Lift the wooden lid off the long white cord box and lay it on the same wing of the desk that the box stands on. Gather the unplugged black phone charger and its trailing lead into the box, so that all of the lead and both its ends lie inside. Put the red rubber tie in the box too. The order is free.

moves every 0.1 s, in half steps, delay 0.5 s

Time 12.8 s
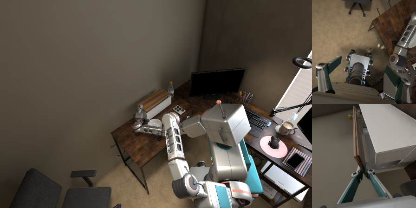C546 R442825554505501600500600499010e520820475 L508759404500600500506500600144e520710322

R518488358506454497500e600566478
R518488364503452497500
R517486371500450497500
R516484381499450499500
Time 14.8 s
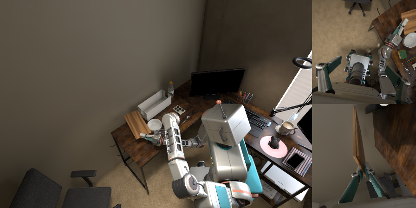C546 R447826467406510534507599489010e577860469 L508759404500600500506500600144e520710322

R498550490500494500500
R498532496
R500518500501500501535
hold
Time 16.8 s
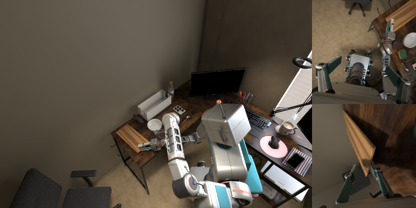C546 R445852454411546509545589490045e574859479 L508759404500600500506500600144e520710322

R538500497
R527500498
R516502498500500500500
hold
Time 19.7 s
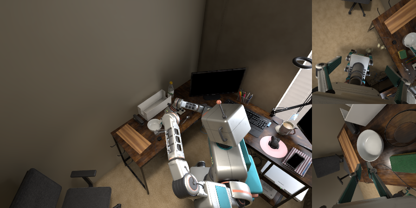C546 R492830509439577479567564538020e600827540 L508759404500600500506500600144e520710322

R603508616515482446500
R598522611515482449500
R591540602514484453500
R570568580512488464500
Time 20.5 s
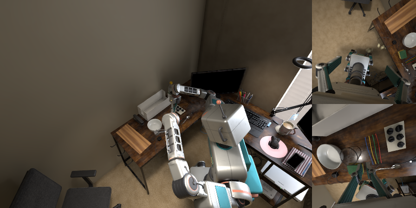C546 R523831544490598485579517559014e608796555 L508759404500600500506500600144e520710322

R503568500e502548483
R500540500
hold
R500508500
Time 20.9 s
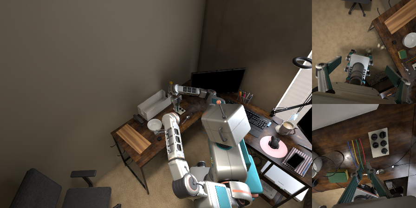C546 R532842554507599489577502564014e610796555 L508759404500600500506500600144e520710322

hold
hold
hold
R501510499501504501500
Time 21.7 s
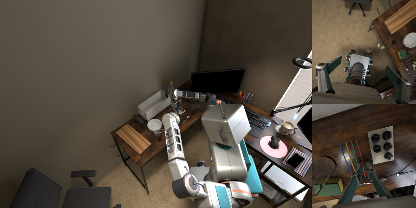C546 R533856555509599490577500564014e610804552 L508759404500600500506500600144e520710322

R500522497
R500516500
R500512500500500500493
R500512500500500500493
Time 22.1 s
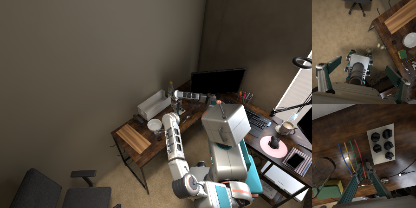C546 R533858554508599490579500562014e611806551 L508759404500600500506500600144e520710322

R500512500499500499493
R500512500499500499494
hold
hold
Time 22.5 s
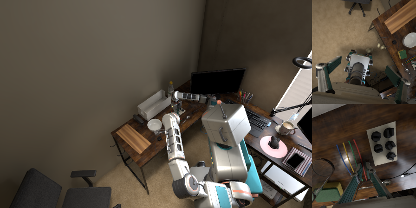C546 R533860554507599490579500561014e611808550 L508759403500600500506500600144e520710322

hold
hold
hold
hold
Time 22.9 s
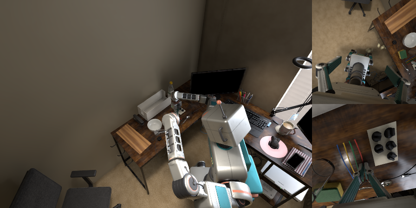C546 R533861554507599490579500561003e611808550 L508759403500600500506500600144e520710322

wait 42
R501494501500500500500
R501474501
R500442500
R499406501
R494382503501502501500
R485370510499506504500
R465372525496512507500
R445380541492518514500
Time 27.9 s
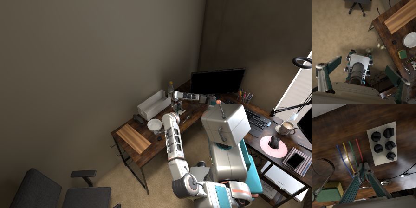C546 R533859554507599490579500561003e611807550 L508759404500600500506500600144e520710322

R421402558491526519500
R403422571491532524500
R394440581494538521500
R390450586499544518500
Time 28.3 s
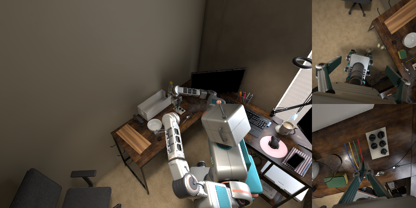C546 R532842555505599490581501559003e611797554 L508759404500600500506500600144e520710322

R387458591507552512500
R388464595514556505500
R390468597520562497500
R395474594524562489500
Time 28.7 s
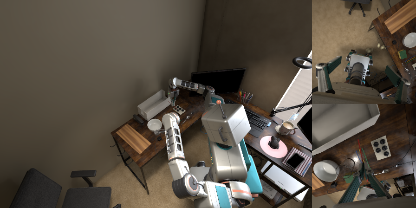C546 R520826563494599485587512548003e604786557 L508759404500600500506500600144e520710322

R405498584525558488500
R417524571524550489500
R441560549517536494500
R464582529511522497500
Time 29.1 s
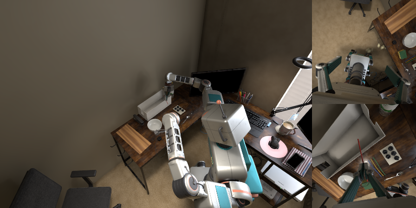C546 R503819577486599490596516523003e594768559 L508759404499600500506500600144e520710322

R483598515
R496604507
R502606504
R501606501
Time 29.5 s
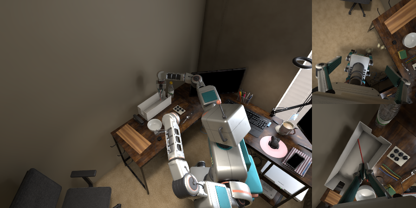C546 R489819589492600504600508495003e573749553 L508759403500600500506500600144e520710322

R501604501
R501600501
R501584501
R501564501
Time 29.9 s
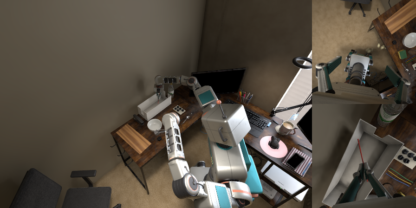C546 R485835592494599508599507489003e564753551 L508759403500600500506500600144e520710322

R500538500
R500518500501500501519
hold
hold
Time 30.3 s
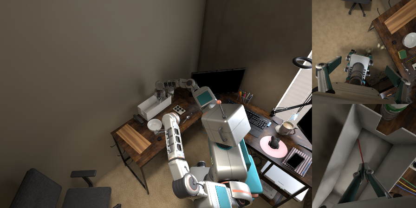C546 R485849592494599508599507489003e561757551 L508759404500600500506500600144e520710322

hold
hold
hold
R500488500
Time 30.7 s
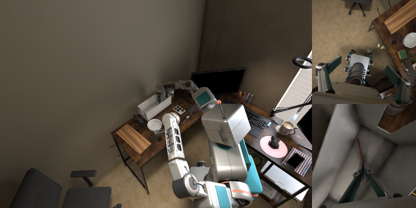C546 R485855592493599508599508489004e560760550 L508759404500600500506500600144e520710322

R500470500
R500438500
R500408500
R500380500
R501362499
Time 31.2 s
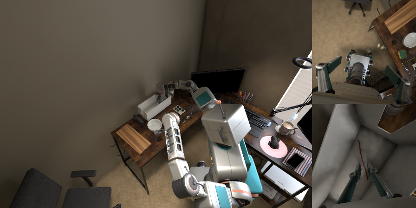C546 R485855592493599509599508489022e560760551 L508759404500600500506500600144e520710322

R507354490499504499500
R520358475498508496500
R544378451500516494500
R566402427500524492500
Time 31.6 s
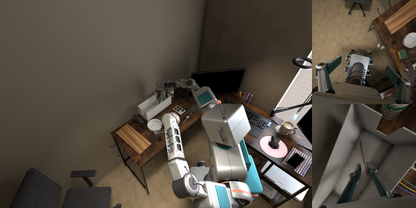C546 R485846592493599509599508489023e562757551 L508759404500600500506500600144e520710322

R582424407500530492500
R592438397498534490500
R594446391498534490500
R597450388497534489500
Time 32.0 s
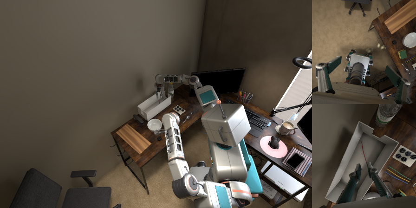C546 R487824590493599508599508486023e567749551 L508759404500600500506500600144e520710322

R597454385497532489500e577498506
R600462382495528490500e574490501
R599476379494520492500
R598492378493510490500
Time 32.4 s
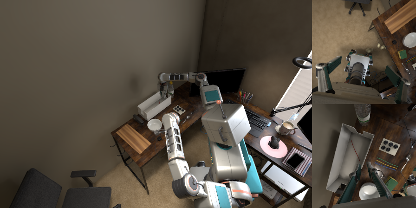C546 R499811577498600509596505471023e581745554 L508759404500600500506500600144e520710322

R597512377488496492500
R591532377487482493500
R584558381483466498500
R573578387482454499500
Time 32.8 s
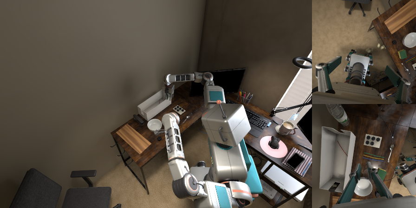C546 R513804559503600508590501456023e594745555 L508759404500600500506500600144e520710322

R563596395480442503500
R554608402479436505500
R547616409480434506500
R541620415480438506500
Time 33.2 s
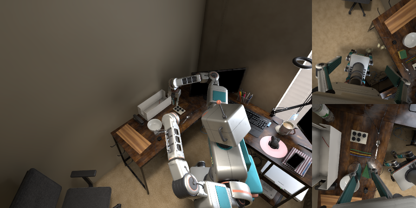C546 R528806541505600504591497458023e606743554 L508759403500600500506500600144e520710322

R533622432485448505500
R525620450487462505500
R516618468e482538510
R509614481496488502500
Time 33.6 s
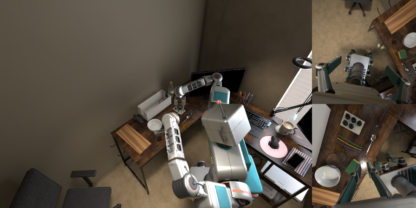C546 R537820525503600496599496487023e614747554 L508759404500600500506500600144e520710322

R505594491
R501570499
R500542500
R500520500
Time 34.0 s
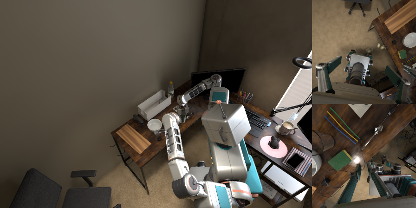C546 R542839515503599489599499514023e615752555 L508759404500600500506500600144e520710322

hold
hold
hold
R500508500501500501500
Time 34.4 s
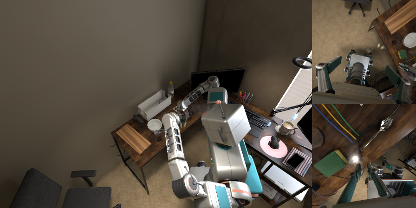C546 R543853514503599488598499518022e611758557 L508759404500600500506500600144e520710322

R499518501
R497526500
R497526500
R499524501
R500522500
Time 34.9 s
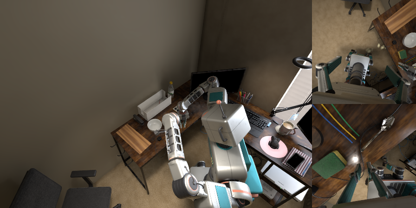C546 R543855513503599488598500518022e610758557 L508759404500600500506500600144e520710322

hold
hold
R500506500500500500490
R500506500500500500490
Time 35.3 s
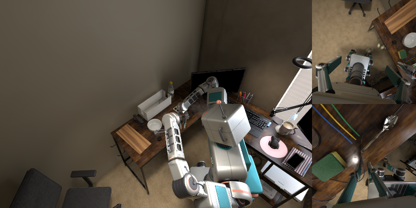C546 R543859514502599489598500518022e609760557 L508759404500600500506500600144e520710322

R500506500500500500490
R503504500500500500488
hold
hold
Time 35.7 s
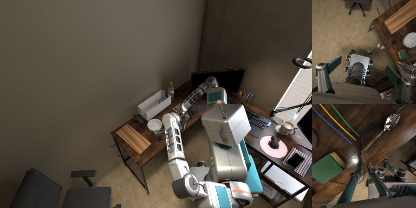C546 R543860514502599489598500518022e608760558 L508759403500600500506500600144e520710322

hold
hold
R499488501501504501500
R497470503501512501500
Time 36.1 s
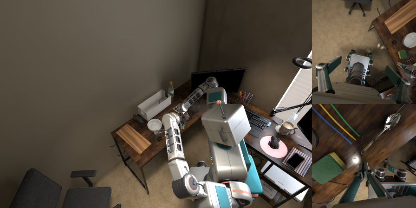C546 R543861514502599489598500518002e608761558 L508759404500600500506500600144e520710322

R495438506504524504500
R492410509506534503500
R490388510507544504500e539460485
R489376512507548504500e540460483
R488370513507550504500e538460483
R488366513507552504500e531458482
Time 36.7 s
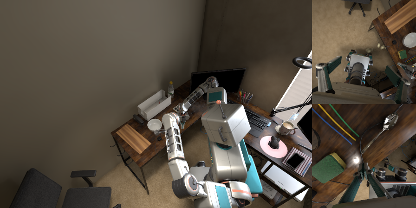C546 R542859514501599489599501515002e609760557 L508759404500600500506500600144e520710322

R489366512507552504500e525456482
R489364512507552504500e521454481
R492358512507552507500e523444475
R495352511509550511500e530436468
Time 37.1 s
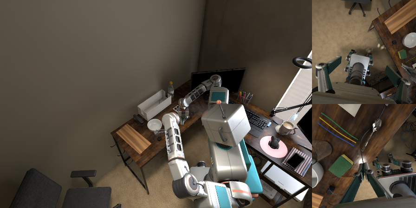C546 R541842515496600494600503492002e615753555 L508759404500600500506500600144e520710322

R499348507512546517500e540424458
R504346504515542519500e549418447
R511346500518536525500e563420436
R517346497521528530500
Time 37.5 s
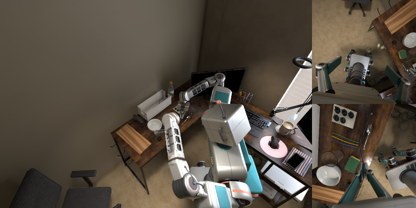C546 R539821517492600499594507465002e620747553 L508759404500600500506500600144e520710322

R522348494524520536500
R528352491527514539500
R532362489528508540500e594494435
R535372486530502542500e579528462
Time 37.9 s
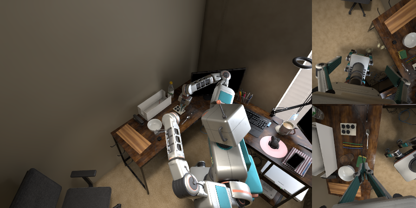C546 R539798519485598509581517444002e626736547 L508759404500600500506500600144e520710322

R538384486530496542500e570550478
R538390486532492541500e566556482
R539394485531490540500e563556480
R539394482532488539500e556556481
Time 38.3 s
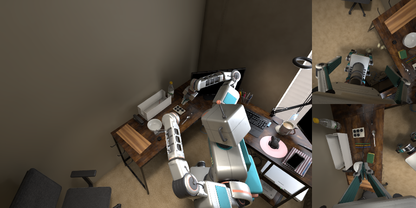C546 R543774518468592524569539439002e639726535 L508759404500600500506500600144e520710322

R538394480532488539500e548556487
R538392480531488540500
R535384478532486541500
R533378476531486540500
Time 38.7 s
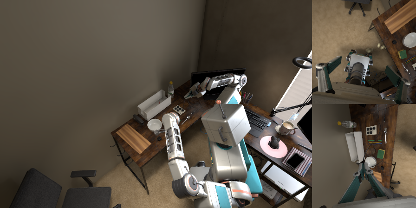C546 R548756515448577537558563449002e651731530 L508759404500600500506500600144e520710322

R529368472531486540500e503526508
R523360470527486539500
R512352467522484535500
R500348465519484529500
